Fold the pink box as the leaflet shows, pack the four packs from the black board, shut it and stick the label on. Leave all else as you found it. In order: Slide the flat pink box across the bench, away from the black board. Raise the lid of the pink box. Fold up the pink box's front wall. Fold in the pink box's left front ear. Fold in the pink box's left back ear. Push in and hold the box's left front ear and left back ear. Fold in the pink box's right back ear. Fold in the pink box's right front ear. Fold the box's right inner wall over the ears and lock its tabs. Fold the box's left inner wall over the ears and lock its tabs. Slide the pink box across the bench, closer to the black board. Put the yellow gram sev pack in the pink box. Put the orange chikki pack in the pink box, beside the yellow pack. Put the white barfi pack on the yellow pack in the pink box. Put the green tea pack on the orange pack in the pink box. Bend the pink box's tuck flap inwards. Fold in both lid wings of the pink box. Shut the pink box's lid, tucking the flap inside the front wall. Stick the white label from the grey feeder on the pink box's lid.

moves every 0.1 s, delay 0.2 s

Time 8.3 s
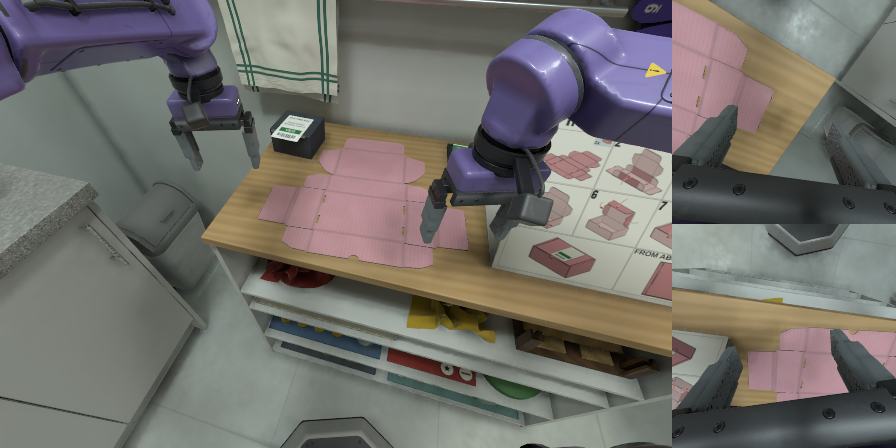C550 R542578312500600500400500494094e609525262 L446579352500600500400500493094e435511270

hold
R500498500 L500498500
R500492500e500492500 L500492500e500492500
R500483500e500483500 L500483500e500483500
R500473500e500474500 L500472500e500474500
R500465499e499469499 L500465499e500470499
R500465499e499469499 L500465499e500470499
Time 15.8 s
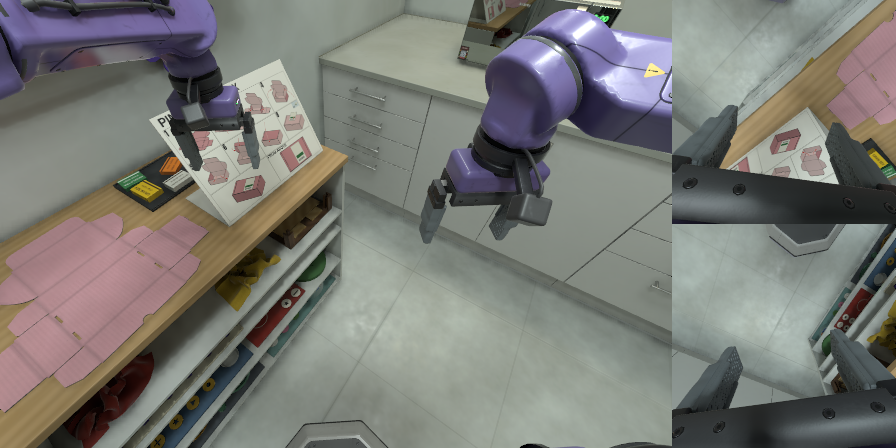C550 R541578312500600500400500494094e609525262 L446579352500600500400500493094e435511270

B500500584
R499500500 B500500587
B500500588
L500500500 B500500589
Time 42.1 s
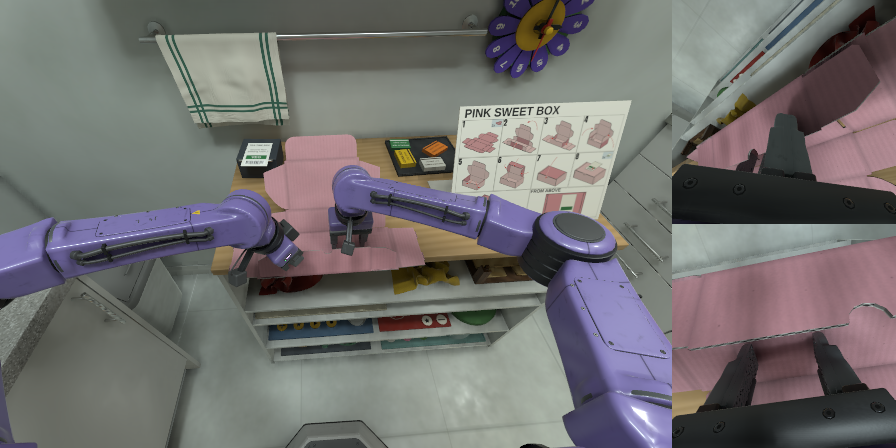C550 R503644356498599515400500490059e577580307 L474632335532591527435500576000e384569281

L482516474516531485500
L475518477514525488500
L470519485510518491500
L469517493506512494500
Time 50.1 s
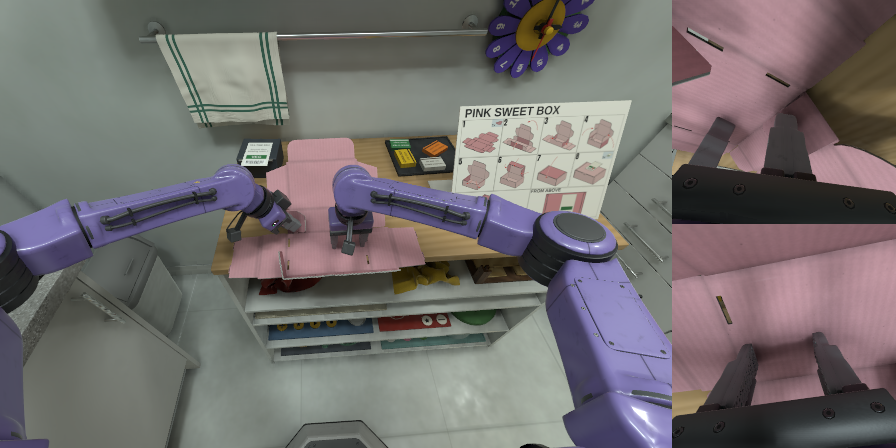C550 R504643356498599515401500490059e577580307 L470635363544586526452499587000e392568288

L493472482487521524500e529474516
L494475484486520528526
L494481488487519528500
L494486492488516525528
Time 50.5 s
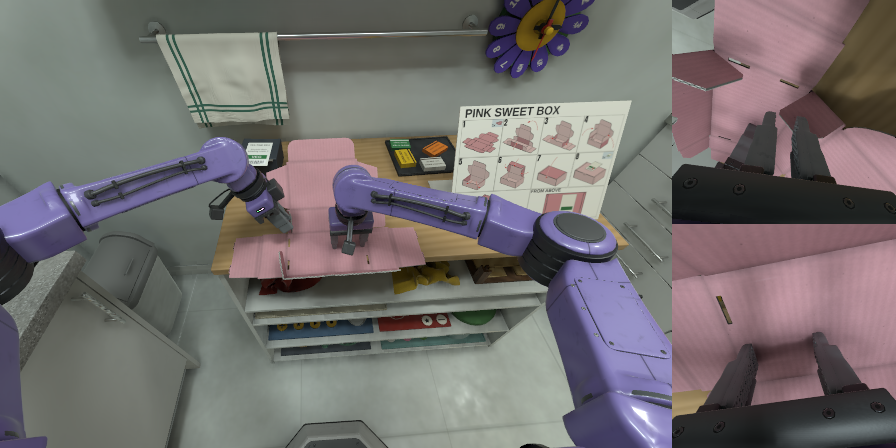C550 R504643356498599515401500490059e577580308 L467627357538592508470504595019e395563290

L495492496491512519500
L496497499494508514528
L498502501
L499505502
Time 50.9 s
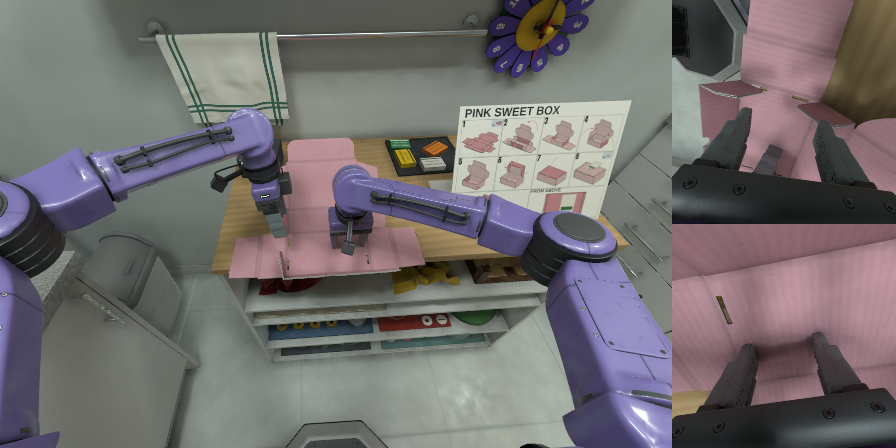C550 R503643356498599515401500490059e577580308 L465621353511599490487511598066e407556295

L500505503
hold
hold
hold
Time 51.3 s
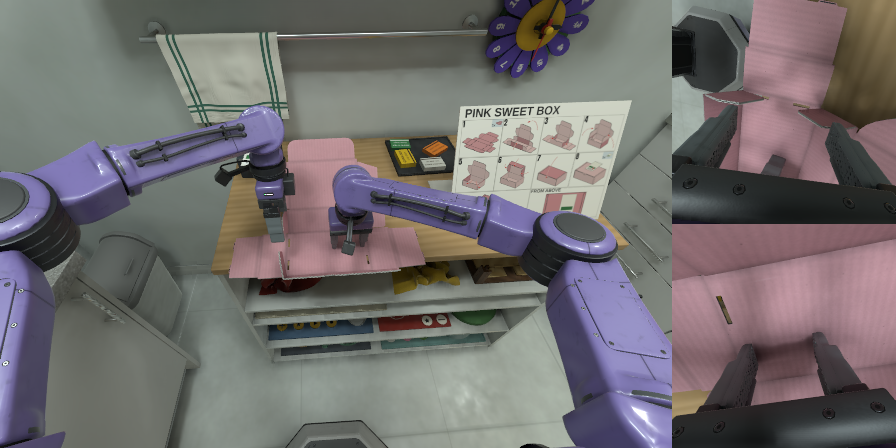C550 R504643356498599515401500490059e577580307 L464621352502599486491514599094e411555296

L500508505499500500500
L500513507
L500517507
L501516504
L501511499499500500500
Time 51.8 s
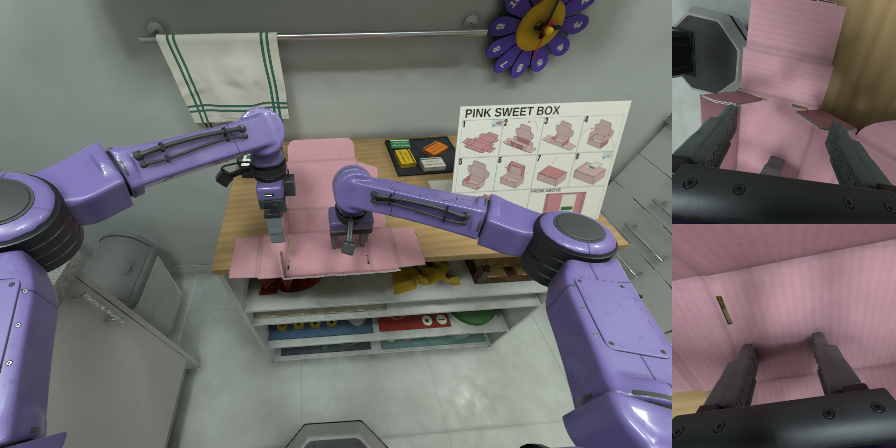C550 R504643356498599515401500490059e577580308 L464622353502599486491514599094e411556297

L501508493e494505499
L501507489497500500500
L501508487
L501508487495500500500
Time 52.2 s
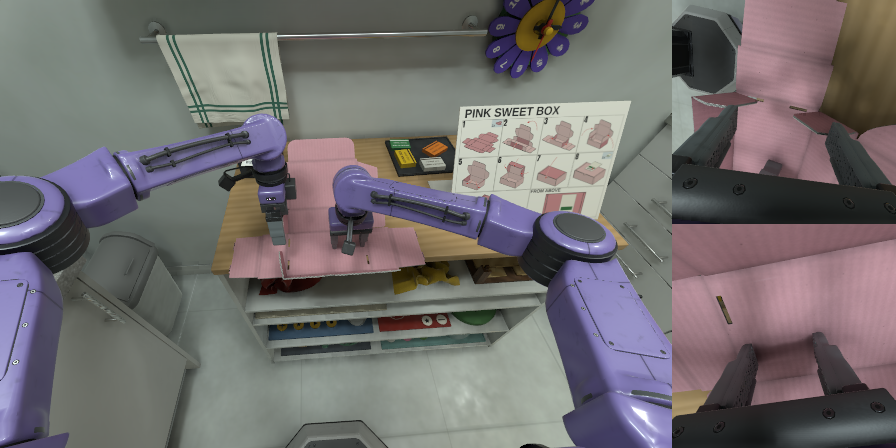C550 R504644357498599515401500490059e577580308 L464625353502599486491514599094e411557297

L501509487495500500500
L501510489497500500500
L501511491501500501500
L501513495506500501500
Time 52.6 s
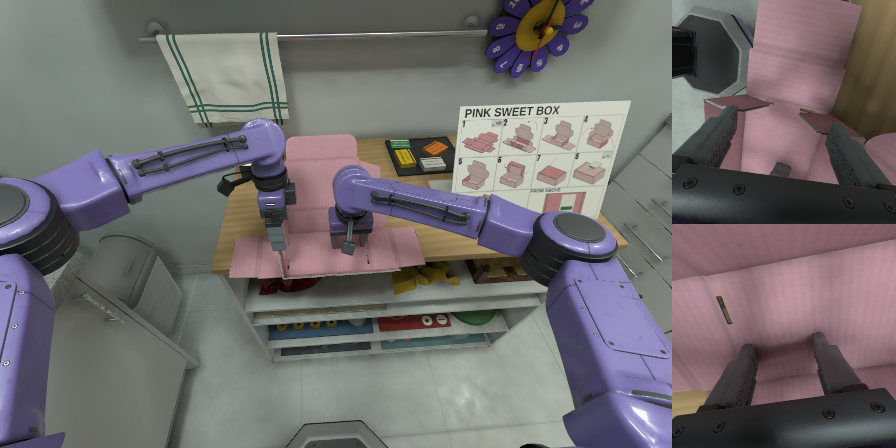C550 R503643357498599515401500490059e577580308 L464625350502599485491515598094e409557296

L500514498509501501500
L500514501507501501500
L501514503503500500486
L501514505498500500500
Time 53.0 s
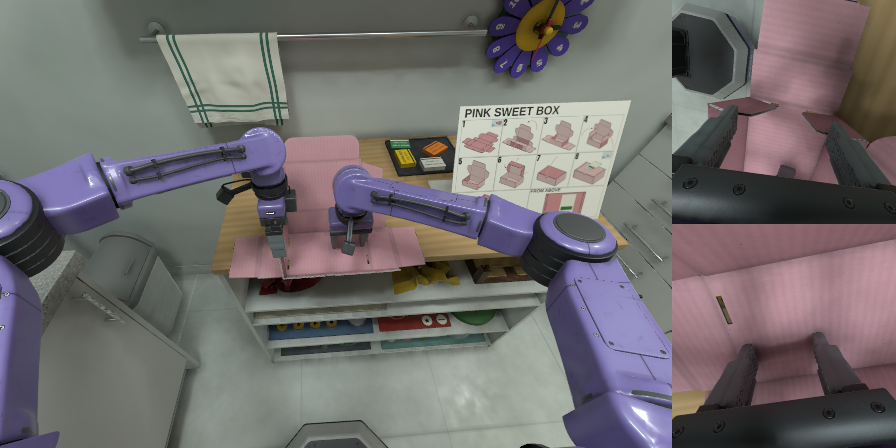C550 R503643357498599515401500490059e577580308 L465626347501600492491508599093e406556295

L502515505496500500473
L502515505495500500500
L502515505496500500490
L501517506
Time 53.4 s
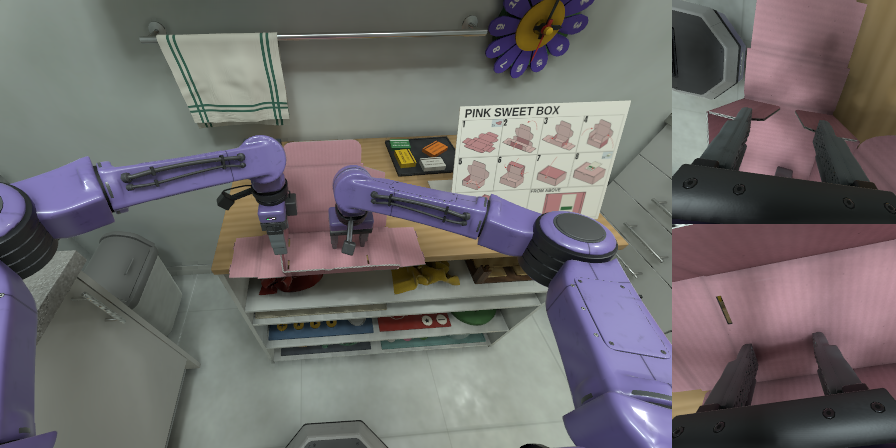C550 R504643357498599515401500490059e577580308 L465628348501600496491505599066e405556294

L501518506498501500490
L501520507
L501519507499501501492
L501519506499500501500
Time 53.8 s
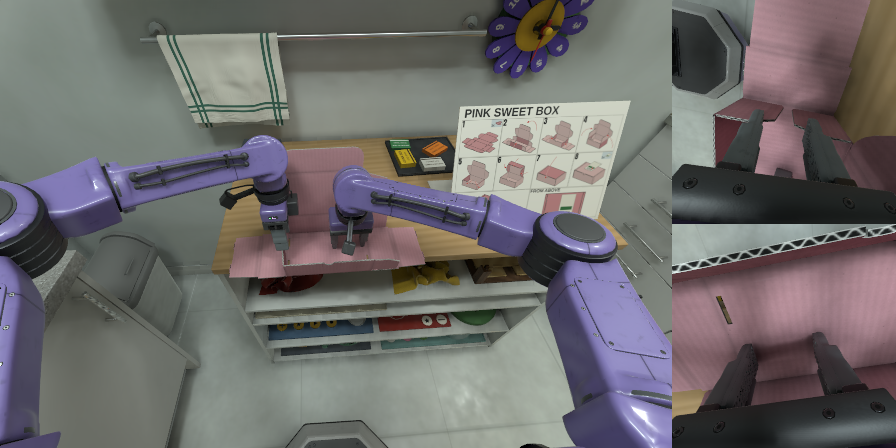C550 R504643357498599516401500490059e577580308 L465629349501600493491507599043e406557296

hold
hold
hold
R510501496497500500484
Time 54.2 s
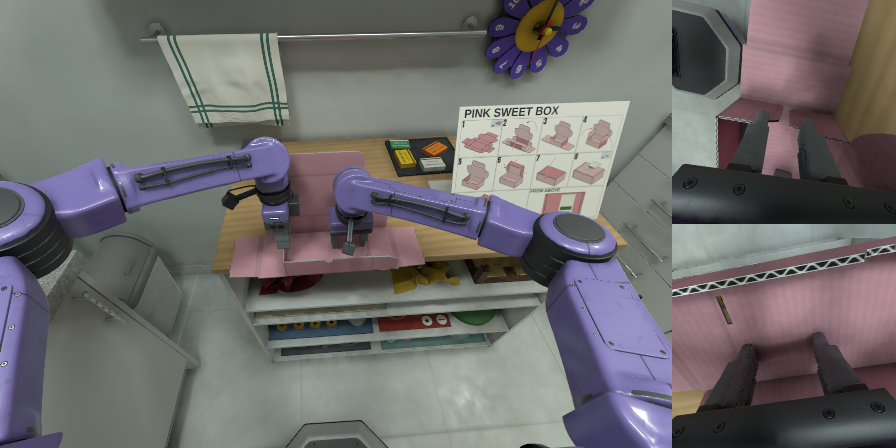C550 R504643357498599516401500490059e577581309 L466630349501600494491506599033e407558297

R517489491497500500468
R526479489496500504500
R531471492496499510488e546491482
R540476498493499521500e560504470
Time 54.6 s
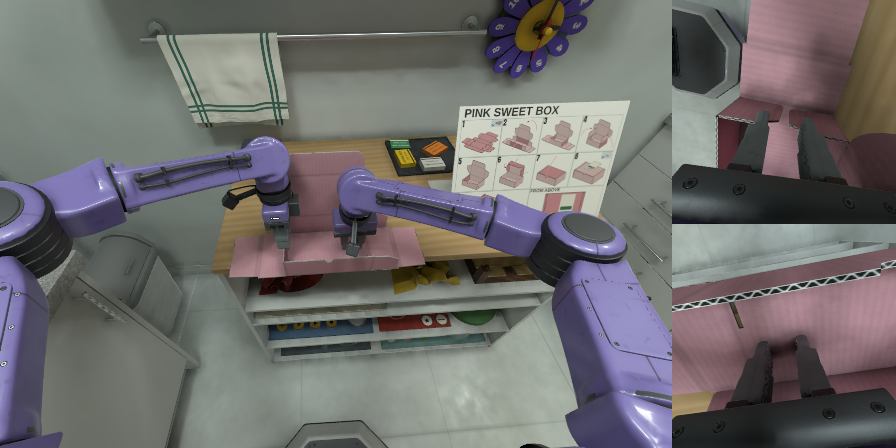C550 R506642355498599515401500490027e579580308 L466630349501600494491506599033e407558296

R549484503490498532491e568516458
R556489509488498540500e566521452 L497516504e498510501
R558491515488498543495 Le499509501
R548493527490498538500
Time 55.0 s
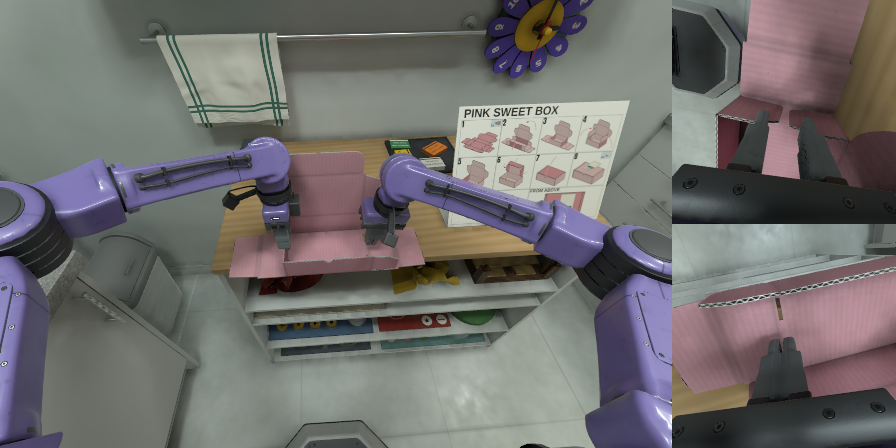C550 R518635353476597508403477489002e595579301 L466631349501600494491506599033e407558296

R535495539492499531500
R519499551495499522500
R509502557496500515500 L497516505
R498506556498500510500
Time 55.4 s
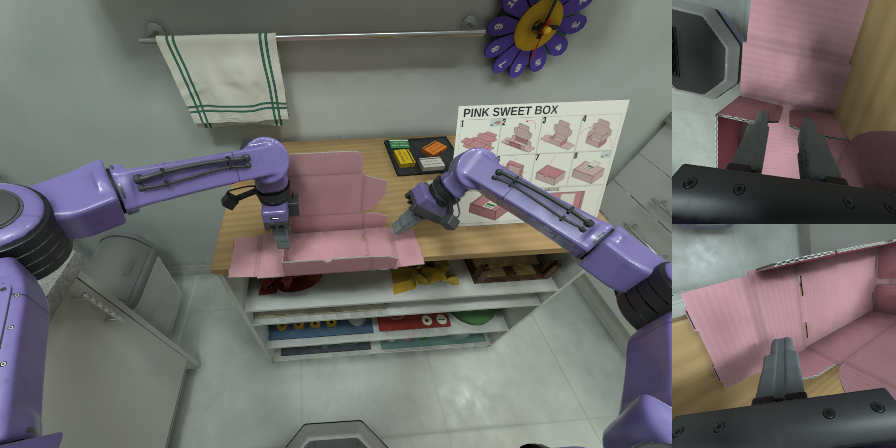C550 R533631360441580497420441492000e607585290 L465630349501600494491506599033e406558296

R489509549498500506500e452507531
R478514535
R470517520499500501500
R470516504501501500500
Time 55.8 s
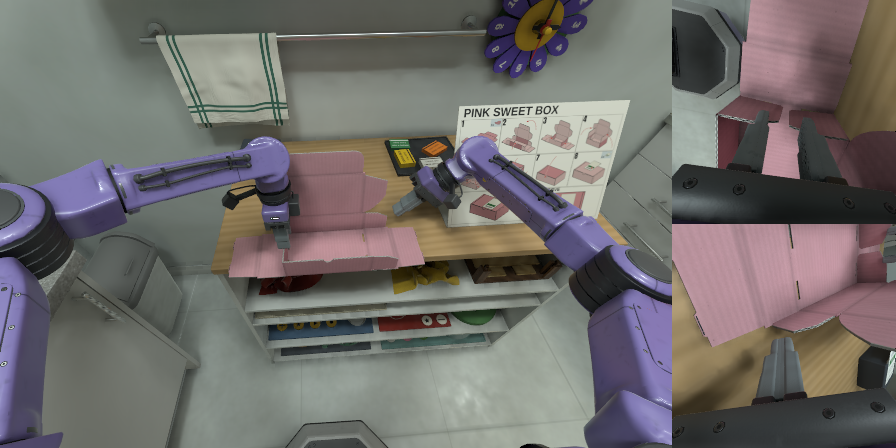C550 R534632374432573495428431493000e596587298 L466630349501600494491506599033e406558296

R476513493503502500500 L497515504
R487509484508504501500
R496505478512505501500
R500503474516507501500e550505462
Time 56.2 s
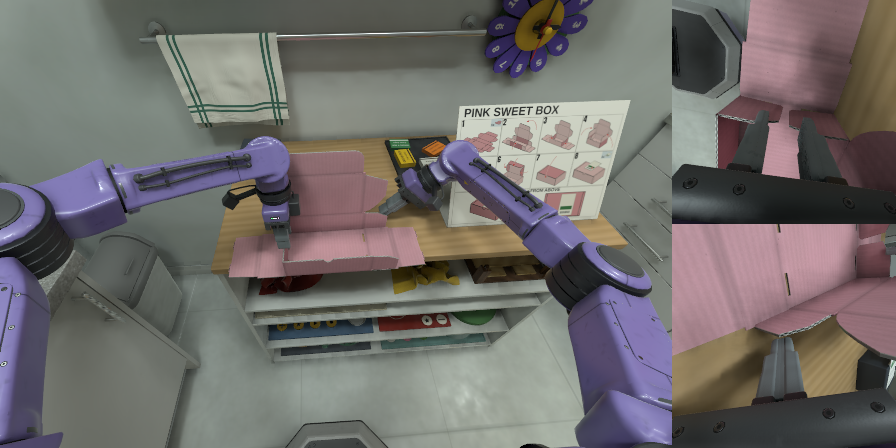C550 R525636376431572496428431493000e590589301 L466630349501600494491506599033e407558296

R499502472518507499500e547502460
R494502472518507496500e538499465
R487501473516507493500
R480501476513506489500
